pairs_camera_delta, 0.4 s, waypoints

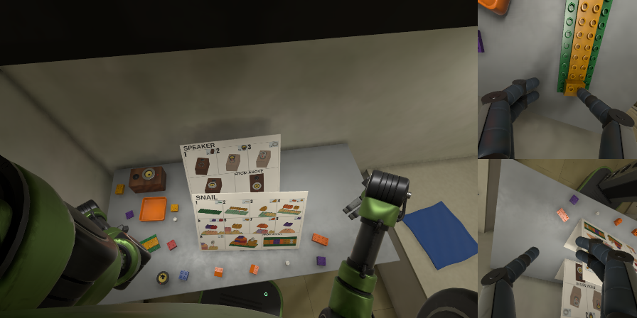R 383 153 753, -7 52 85, -82 46 -35, 56, tips 0 -37 145, 12 36 147, -12 36 147. L -487 363 956, 2 55 83, 47 73 -49, 58, tips 0 39 146, 12 -36 147, -12 -36 147. Base. Head 12 59. Camera 1810, 0 -52 -86

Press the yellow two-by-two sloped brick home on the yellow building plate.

R: position x=-2 y=-1 z=+0 rotation rx=-0.1 ry=+0.2 rz=-0.1 grip=-1 thumb thumb_x=+0 thumb_y=+0 thumb_z=+0 index index_x=+0 index_y=+0 index_z=+0 middle middle_x=+0 middle_y=+0 middle_z=+0 | L: position x=-1 y=-2 z=-1 rotation rx=+3.1 ry=-1.1 rz=+0.4 grip=-10 thumb thumb_x=+0 thumb_y=-10 thumb_z=+1 index index_x=+0 index_y=-1 index_z=+0 middle middle_x=+0 middle_y=-1 middle_z=+0 | base forward=-1 left=-1 turn_left=+0.0 | head pan=-0.1 tilt=+0.0
